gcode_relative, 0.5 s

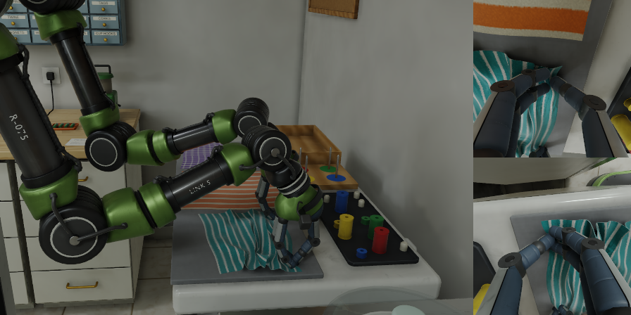R 566 -124 30, -3 0 -100, -100 0 3, 0, tips 0 -5 146, 12 4 148, -12 4 147. L 571 74 30, -3 -1 -100, 100 0 -3, 0, tips 0 6 147, 12 -11 147, -12 -10 148. Base. Camera 356 -886 513, 12 93 -34, 99 -12 2

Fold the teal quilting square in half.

T1 G91 G1 X0.2 Y0.0 Z-0.4
T1 M100 (thumb) 0.0 16.9 -13.8
T1 M100 (index) 0.0 -15.1 -10.3
T1 M100 (middle) 0.0 -14.8 -10.3
T2 M100 (thumb) 0.0 -18.3 -15.2
T2 M100 (index) 0.0 16.2 -9.9
T2 M100 (middle) 0.0 16.4 -10.7
